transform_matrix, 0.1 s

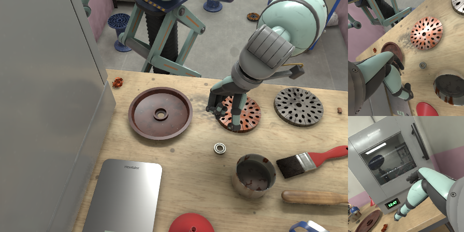R 447 -86 224, 5 93 -36, 96 5 27, 96, tips 15 -12 123, 21 106 124, 4 106 125, -13 107 122. L 386 619 144, 55 28 -78, 33 79 52, 29, tips 16 -17 107, 16 -77 107, 6 -43 75, -10 -40 66. Camera 685 761 650, -39 -41 -83, -70 72 -2
right matrix: -0.267 0.962 0.054 0.447 0.363 0.049 0.930 -0.086 0.893 0.267 -0.363 0.224; gripper: 0.096; thumb: 0.015 -0.012 0.123; index: 0.021 0.106 0.124; middle: 0.004 0.106 0.125; ring: -0.013 0.107 0.122
left matrix: -0.765 0.329 0.553 0.386 0.545 0.789 0.283 0.619 -0.343 0.518 -0.783 0.144; gripper: 0.029; thumb: 0.016 -0.017 0.107; index: 0.016 -0.077 0.107; middle: 0.006 -0.043 0.075; ring: -0.010 -0.040 0.066

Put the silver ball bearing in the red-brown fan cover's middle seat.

right matrix: -0.268 0.962 0.054 0.447 0.363 0.049 0.931 -0.086 0.892 0.269 -0.362 0.224
left matrix: -0.823 0.250 0.509 0.381 0.422 0.870 0.255 0.627 -0.379 0.425 -0.822 0.129; gripper: 0.028; thumb: 0.016 -0.016 0.106; ring: -0.010 -0.039 0.066
